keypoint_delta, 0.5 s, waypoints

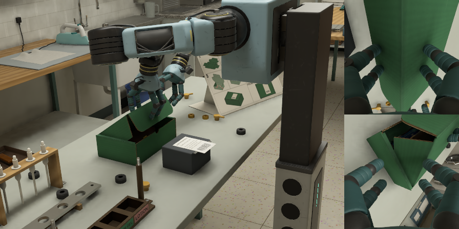R -46 528 1536, -38 71 -59, -67 -66 -35, 55, tips 19 -33 131, 19 38 129, -19 36 131, -19 -33 131. L -109 512 1377, -14 99 8, -84 -16 51, 59, tips 19 38 131, 19 -37 131, -19 -37 131, -19 38 131. Base. Camera 662, -1 36 93, 100 4 0

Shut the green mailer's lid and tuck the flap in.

R515472520499498499505504501t500500500i500496502m500497500r500500500 L510510494477482514463501522t500498500i500504500m500503500r500496500 B500500500
